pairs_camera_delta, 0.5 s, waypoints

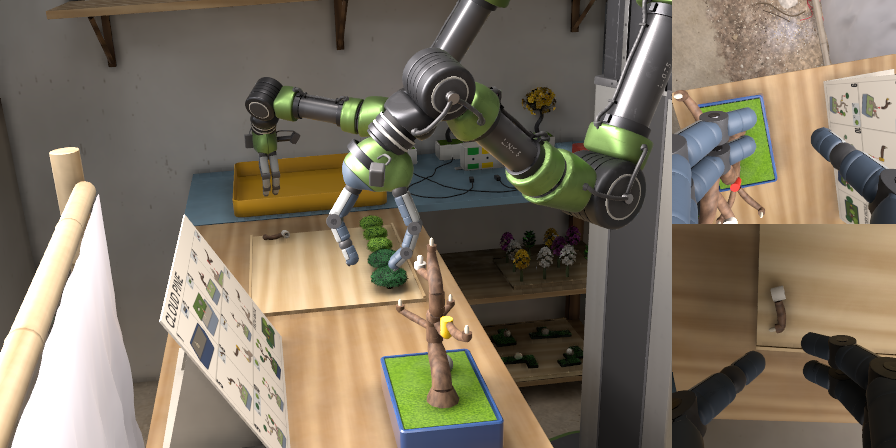R -162 -90 1981, 6 95 32, 26 29 -92, 26, tips 0 -23 145, 12 21 147, -12 21 147. L 50 41 1075, -4 99 16, -99 -6 15, 40, tips 0 29 145, 12 -28 146, -12 -28 147. Base. Camera 734, -6 -94 -34

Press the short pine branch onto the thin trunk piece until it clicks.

R: position x=+4 y=+63 z=+24 grip=+1 index index_x=+0 index_y=+0 index_z=+0 middle middle_x=+0 middle_y=+0 middle_z=+0 | L: position x=+4 y=+62 z=+23 grip=+1 thumb thumb_x=+0 thumb_y=+0 thumb_z=+0 index index_x=+0 index_y=-1 index_z=+0 middle middle_x=+0 middle_y=-1 middle_z=+0 | base forward=+0 left=+0 turn_left=+0.0
